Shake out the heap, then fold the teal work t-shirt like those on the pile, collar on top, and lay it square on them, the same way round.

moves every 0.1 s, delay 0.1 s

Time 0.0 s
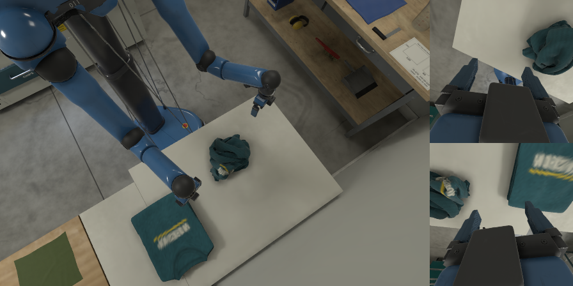C573 R475757275500600499438500422094e419724326 L554757376500600500438500421094e491723417

hold
B501504497
B503513490
B507525480
B510536471
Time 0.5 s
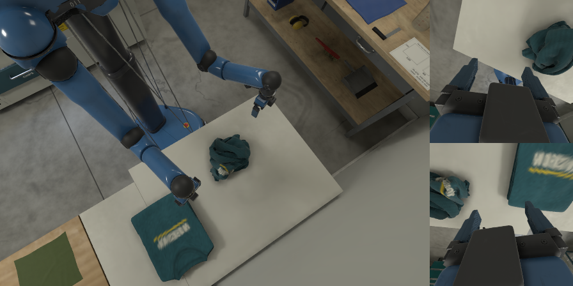C573 R474757275501600500435500424094e420724329 L557756374501600500436501424094e496723418

B513546463
B516553457
B517557453
B517559452
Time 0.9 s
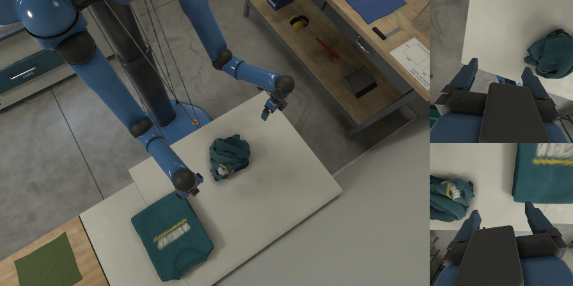C573 R476757281500600499427500431094e427724338 L569757369500600500428500431094e509723419

B517557453
B517554455
B514547461
B511539468
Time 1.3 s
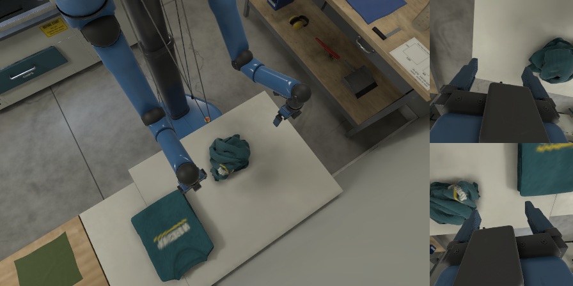C573 R479757286500600499418500443094e440724352 L585757359500600500418500443094e535723417

B508528477
B504516486
R496500499
hold
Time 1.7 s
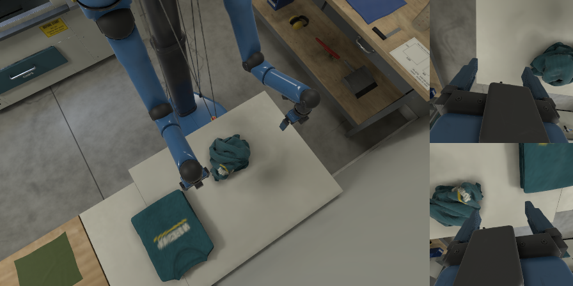C573 R480757288500600499415499447094e444724355 L589757356500600500415500447094e542723416

hold
L499499500
hold
hold
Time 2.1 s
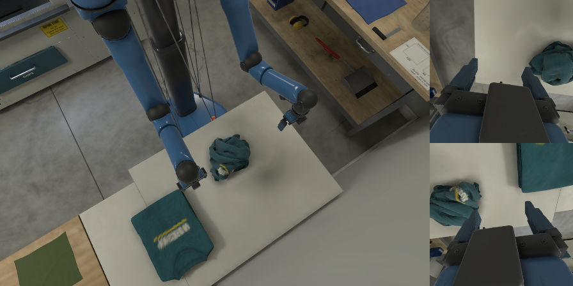C573 R478757287500600499415500447094e443724355 L587757355500600500415500447094e542723416

hold
hold
hold
R503507503500500500472
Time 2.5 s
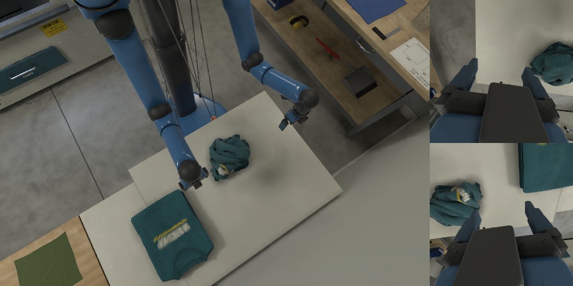C573 R479757288500600499415500447094e444724355 L588757356500600500415500447094e542723416

R510516508
R517525513
R521530516
R522533517
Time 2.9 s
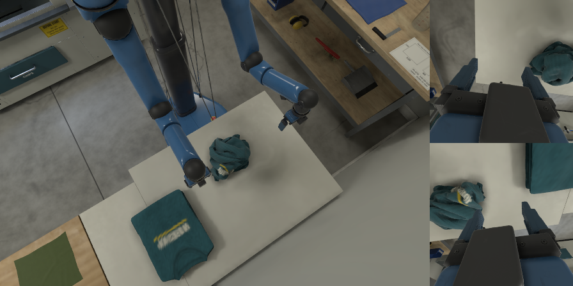C573 R485767292500600500415500447067e445725359 L588757356500600500415500447094e542723416

R521534516500501499500
R521533516
R520532516
R516527513500500500500
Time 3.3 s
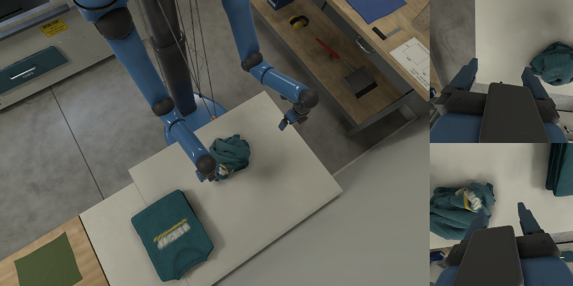C573 R495782300500600500415500448066e447727363 L588757356500600500415500447094e542723416

R512519509
R507509505
hold
hold
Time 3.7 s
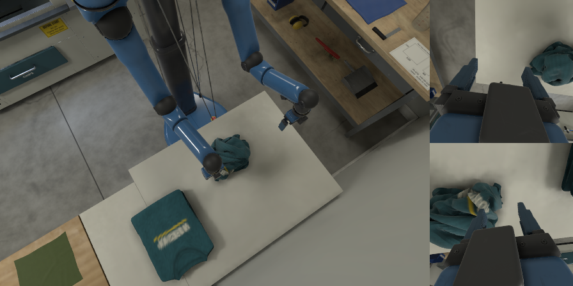C573 R498788302500600500415500448066e448727364 L588757356500600500415500447094e542723416

hold
hold
R497504499
R495510497
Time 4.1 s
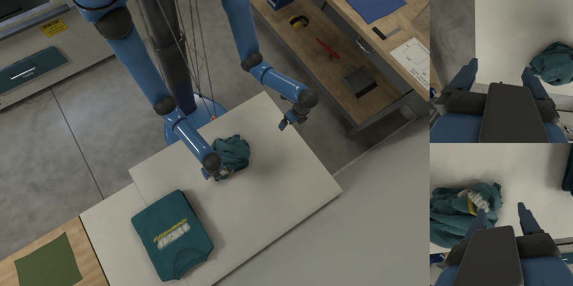C573 R498788302500600500415500448066e448727364 L588757356500600500415500447094e542723416

R493517497501500500500
R494522496
R496525498
R499525500
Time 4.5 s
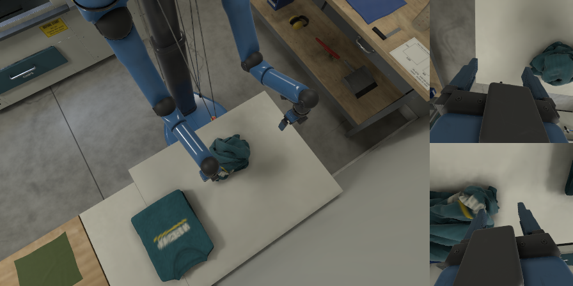C573 R495798301500600501415501448066e447726363 L588757356500600500415500447094e542723416

R501525501
R502524501
R502520502
R502514502
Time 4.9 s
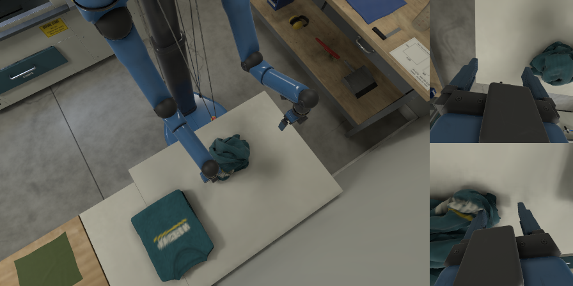C573 R496808301501600501415501448066e449725361 L588757356500600500415500447094e542723416

R500509502
hold
hold
hold
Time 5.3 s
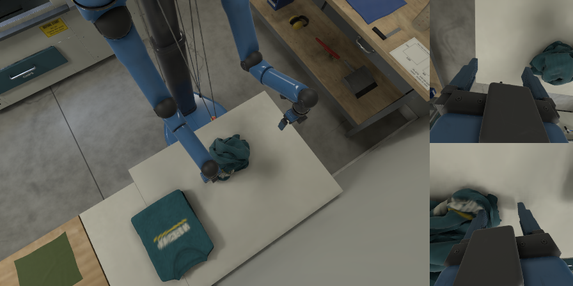C573 R496808301502600501415502448066e449724360 L588756356500600500415500447094e542723416

hold
hold
R499507502499500503460
R499507502499500503460
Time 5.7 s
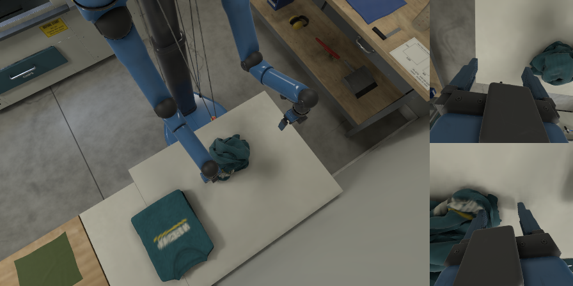C573 R497808301502600500415502448066e449724360 L588757356500600500415500447094e542723416

R499507502500500502460
hold
hold
R497507501499500503460
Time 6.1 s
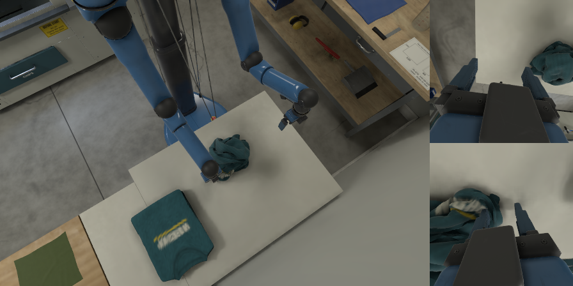C573 R497808301503600501415503448039e450725360 L588757356500600500415500447094e542723416

R496507500499500503461
hold
hold
hold
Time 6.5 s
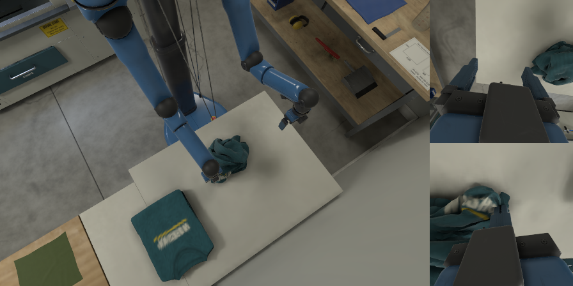C573 R497808301502600500415502448003e450724361 L588757356500600500415500447094e542723416

hold
hold
hold
R499497501
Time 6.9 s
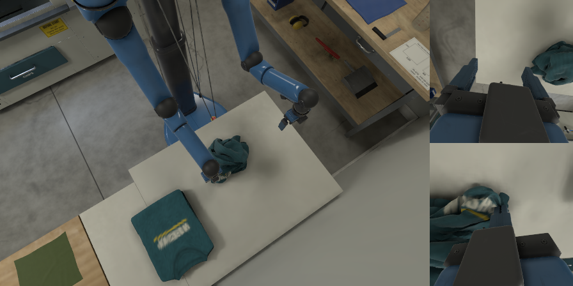C573 R497808301501600500415501448003e450724361 L588757356500600500415500447094e542723416

R502486502499500501500
R507473503497500500500
R511461504496501499500
R514455504496501498500
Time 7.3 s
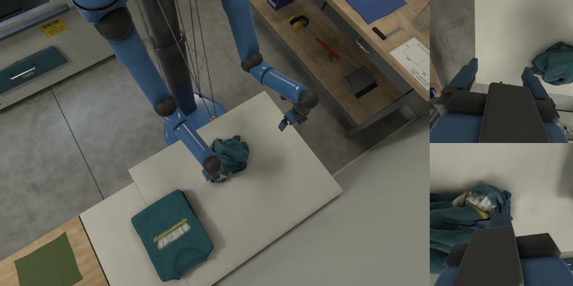C573 R500797302502600496414499448003e448727365 L588757355500600500415500447094e542723416

R514455505496500498500
R516456504493500497500
R518458503491500495500
R519459504490500494500
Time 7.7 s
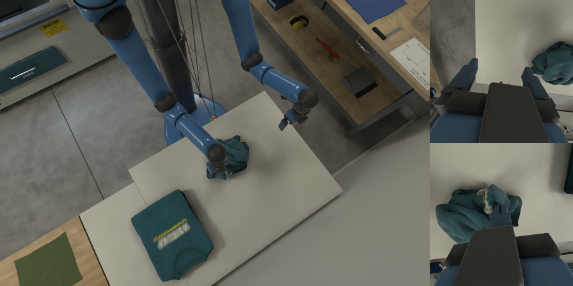C573 R506780304506599488414499448003e448728368 L588757356500600500415500447094e542723416

R520458505489500493500
R522459506489500493500
R522459505489500493500
R522458504489499493500
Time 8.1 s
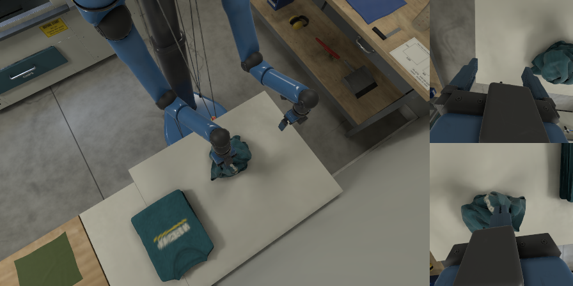C573 R517760306517594469414499449003e449729373 L588757356500600500415500447094e542723416

R520458502488500493500
R518457500488500493500
R517456499489500493500
R514455497490499493500
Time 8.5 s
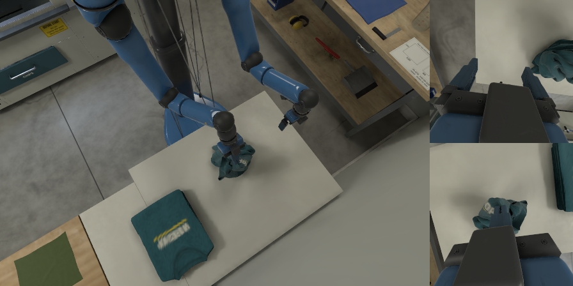C573 R525740306527585454414499448003e452729375 L588757356500600500415500447094e542723416

R512454495491498493500
R511454494491497494500
R511454495491497494500
R511454495492497493500
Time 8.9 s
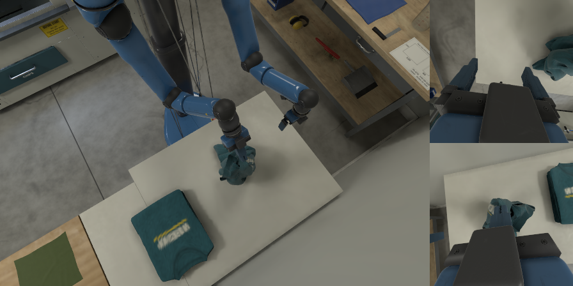C573 R529722304535576445416500445003e456727373 L588757356500600500415500447094e542723416

R511454495492497493500
R510453495492497494500
R510453496492497494500
R510453495492497493500
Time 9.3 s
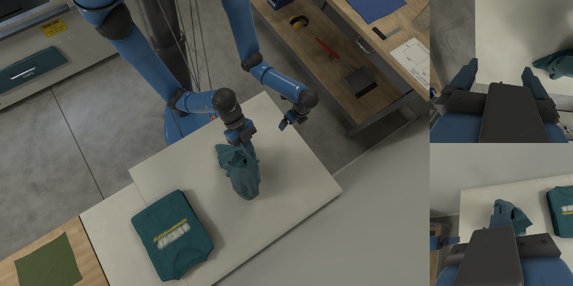C573 R534702302545565439419501442003e462723369 L588757356500600500415500447094e542723416

R510453495492497493500
R509453495492497493500
R509454496492497493500
R508453496492497494500
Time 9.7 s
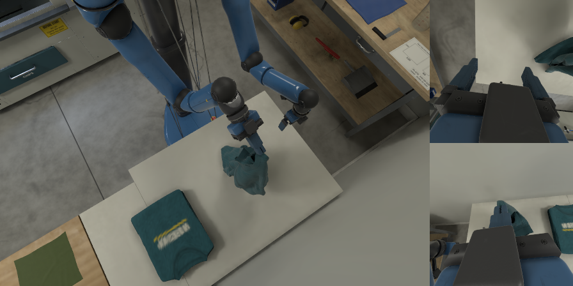C573 R539681300554552434422502438003e469717365 L588757356500600500415500447094e542723416

R508453496492497494500
R508453496492497493500
R508453496492497493500
R508452496492497494500
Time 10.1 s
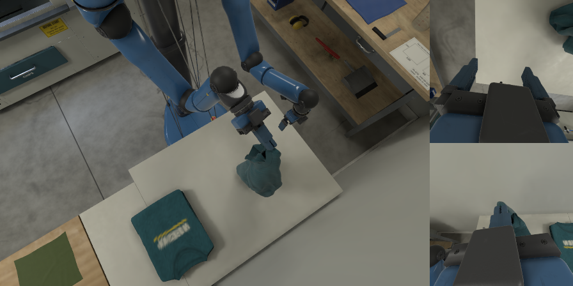C573 R542660298561539431425502434003e475710360 L588757356500600500415500447094e542723416

R507452496492497494500
R507453496492497493500
R507453497492497493500
R506452497492497493500
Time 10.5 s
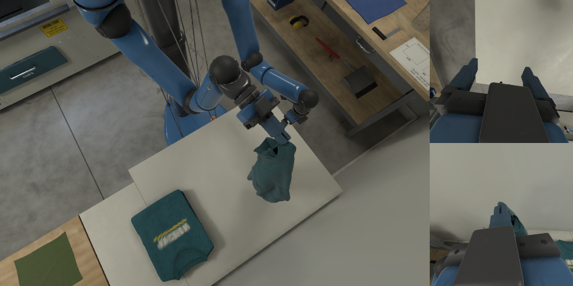C573 R546637296568523430428501430003e483698354 L588757356500600500415500447094e542723416

R505454497492498494500
R504463498493498495500
R503473499495498496500
R501486499
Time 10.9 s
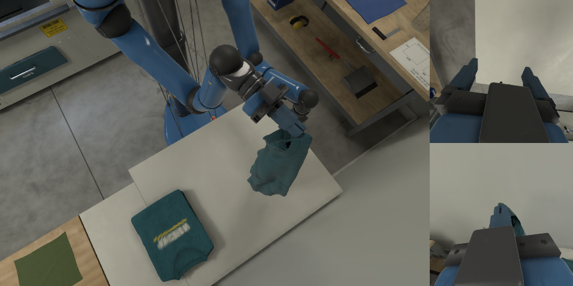C573 R548621295571511431431499428003e486690350 L588757356500600500415500447094e542723416

R500495500
hold
hold
hold
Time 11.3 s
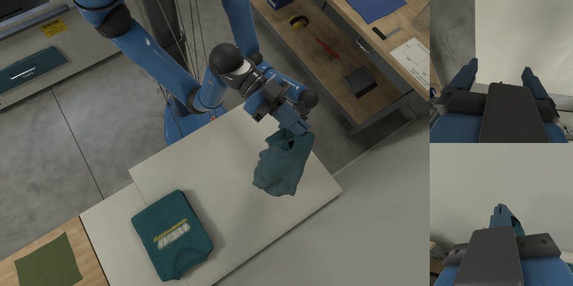C573 R548619295572510431431499428003e486689350 L588757356500600500415500447094e542723416

hold
hold
R500499501
hold
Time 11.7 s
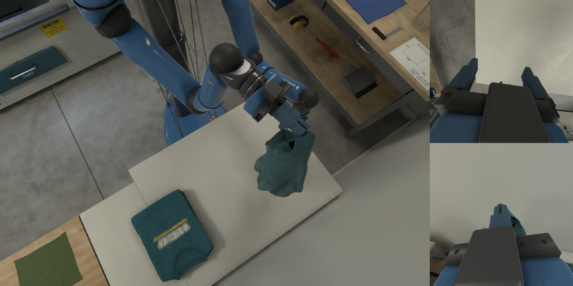C573 R549619295572510431431499428003e486689350 L588757356500600500415500447094e542723416

hold
hold
hold
hold
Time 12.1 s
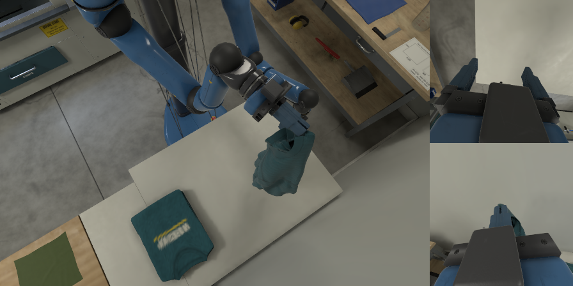C573 R549619295572510431431499428003e486689350 L588757356500600500415500447094e542723416

hold
hold
hold
hold
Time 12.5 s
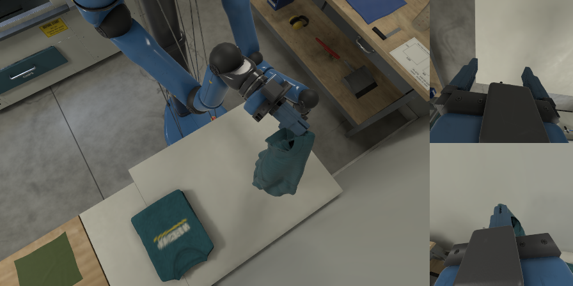C573 R549619295572510431431499428003e486689350 L588757356500600500415500447094e542723416

hold
hold
hold
hold
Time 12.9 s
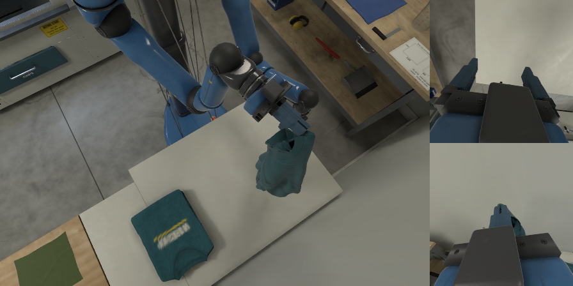C573 R549619295572510431431499428003e486689350 L588757356500600500415500447094e542723416

hold
hold
hold
hold
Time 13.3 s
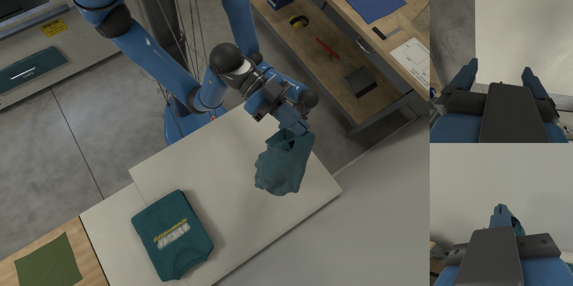C573 R549619295572510431431499428003e486689350 L588757356500600500415500447094e542723416

hold
hold
hold
hold
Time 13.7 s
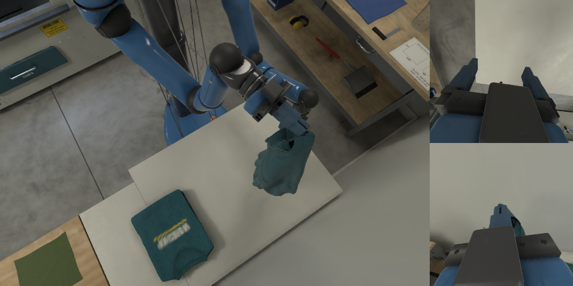C573 R549619295572510431431499428003e486689350 L588757356500600500415500447094e542723416

hold
hold
hold
hold
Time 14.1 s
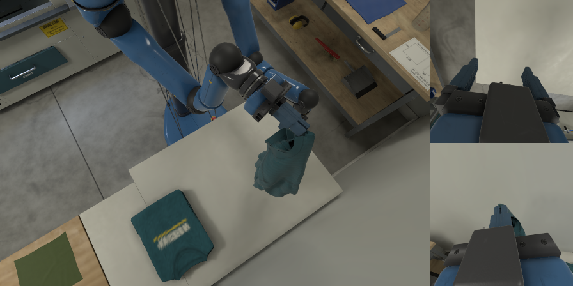C573 R549619295572510431431499428003e486689350 L588757356500600500415500447094e542723416

hold
hold
hold
hold
hold
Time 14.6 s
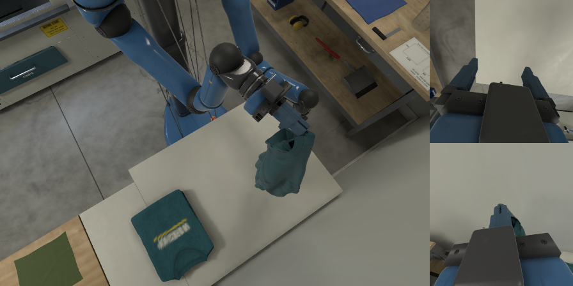C573 R549619295572510431431499428003e486689350 L588757356500600500415500447094e542723416

hold
hold
hold
hold
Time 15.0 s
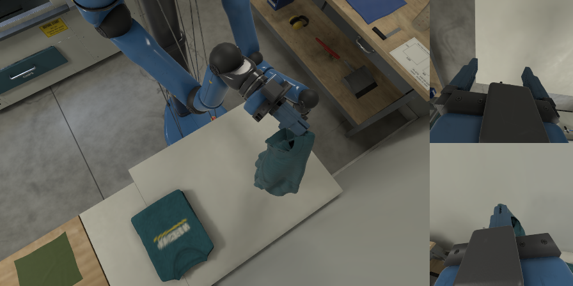C573 R549619295572510431431499428003e486689350 L588757356500600500415500447094e542723416

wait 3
L502492500497502499500
L504484499494504497500
L505475498490505496500
L505468497488507495500
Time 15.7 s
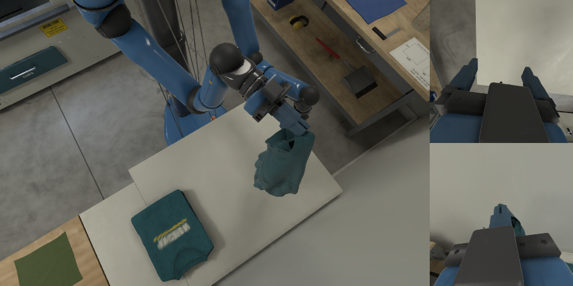C573 R549619295572510431431499428003e486689350 L589753355502600495414499450094e542724417

L506465496487508495500
L505463496487508495500
L504462496487508495500
L504462496487508495500
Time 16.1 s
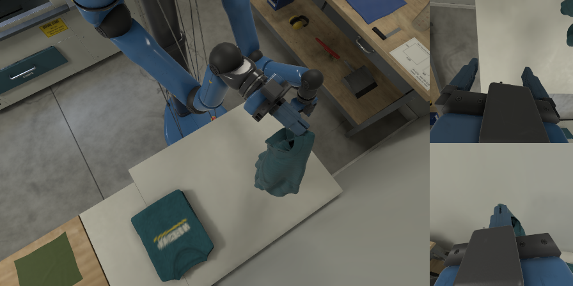C573 R549619295572510431431499428003e486689350 L591738354508597475408497460094e543724419

L503462496487508495500
L502461496488508495500
L502461497488508495500
L501462497487508495500
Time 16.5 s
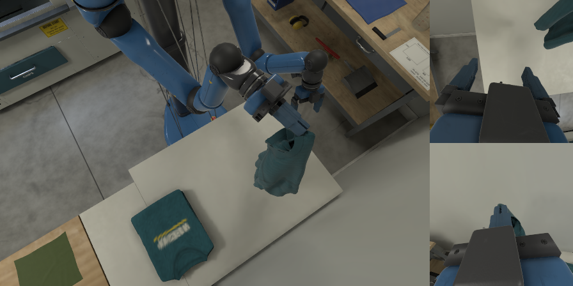C573 R549619295572510431431499428003e486689350 L593721352511589456404498472094e546723420

L499461496487509497500
L498461496488510500500
L498462495489512501500
L497462494489512502500
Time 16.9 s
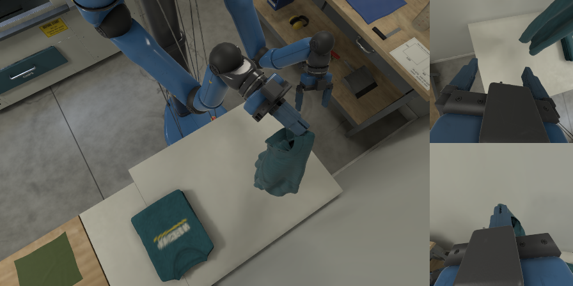C573 R549619295572510431431499428003e486689350 L593704350507578438401498486094e552720419

L495461494489512502500
L493460494489512502500
L492459494489512502500
L492459494489512502500
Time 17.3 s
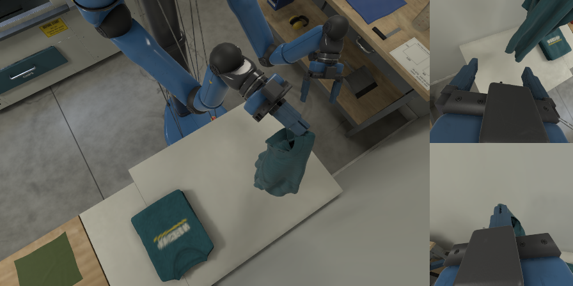C573 R549619295572510431431499428003e486689350 L591686347493567426400495506094e561714417

L492459493489512502500
L491459491489512502500
L490459491489512502500
L490459491489511502500
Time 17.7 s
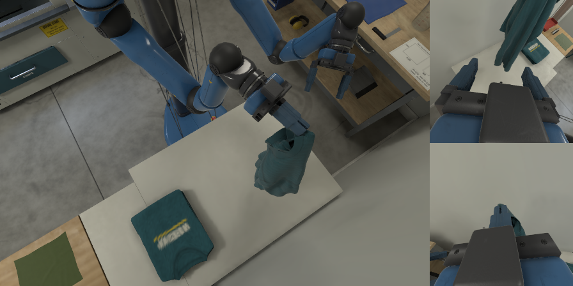C573 R549619295572510431431499428003e486689350 L587668344476554419403495525094e569706414

L490458490489511501500
L490460491489511501500
L491467493491510501500
L493476495494507501500
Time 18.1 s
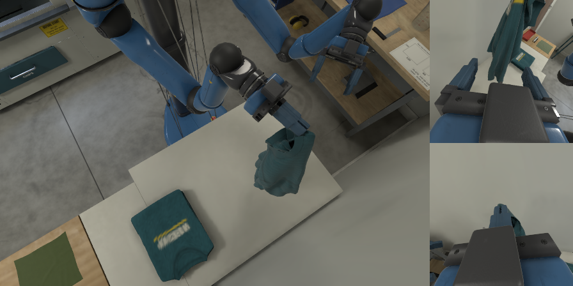C573 R549619295572510431431499428003e486689350 L582648339459538417410499544094e575695410

L496487497497503501500
hold
hold
hold
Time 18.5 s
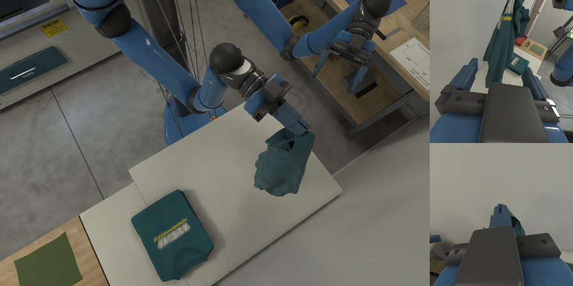C573 R549619295572510431431499428003e486689350 L581644338455535418412500548094e576693409

hold
R503500496500496500500 L502500502500499500500
R508500490500492500500 L505501504500497500500
R513501485500488501500 L508502505501494500500
R515503482500485502500 L510504506502493499500
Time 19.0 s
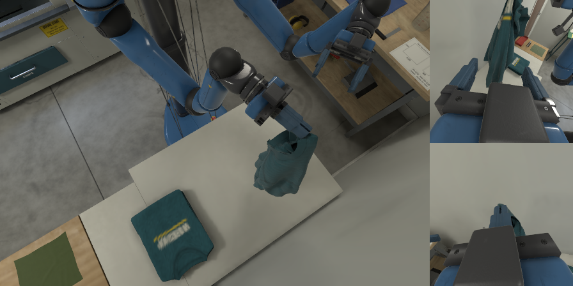C573 R551620292577511437437499423003e484688345 L583644339458535416411500545094e576694410

R515505482500483502500 L510506506501493499500
R514506484500483501500 L510508506501493500500
R512507487501483501500 L510509507502492500500
R511508490501483501500 L510511507502492499500
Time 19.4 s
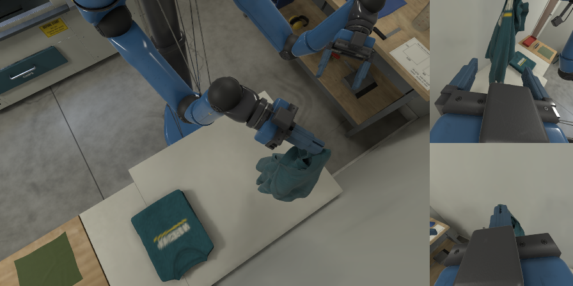C573 R558622285588514455455498411003e479685338 L587647341466536413407500536094e576696412

R509510491500483501500 L508512507501493499500
R508511493500483501500 L507513506501493500500
R507513495501483502500 L507515506501492500500
R505513496501483502500 L507516505502492499500
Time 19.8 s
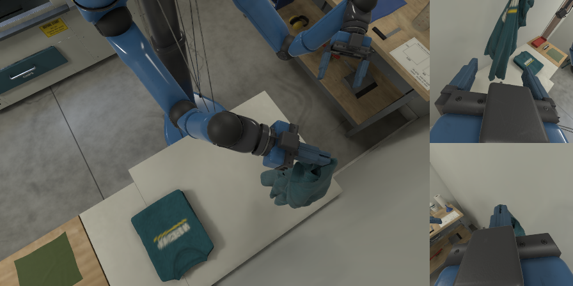C573 R562627280596516479479498402003e475680331 L591652344477539411403499525094e574701415

R503514498501483502500 L507516505502493499500
R502514500500483501500 L506517505502493500500
R501515501500483501500 L505517505501493500500
R500517503501484502500 L505518505501492499500
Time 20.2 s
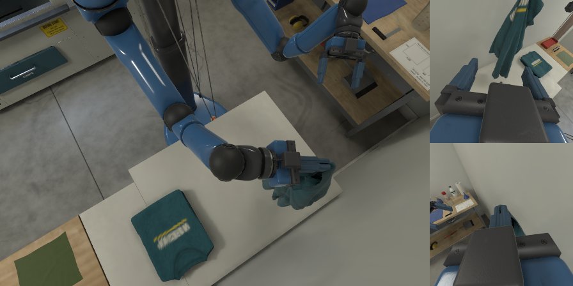C573 R564634279598519504505499400003e472674326 L594660346488541410401499513094e570707418

R497527506499486506500 L505526506504491500500
R495537508497488509500 L504534506507490500500
R493542511497490510500 L504538506507490500500
R492545513497491510500 L503538505506491501500
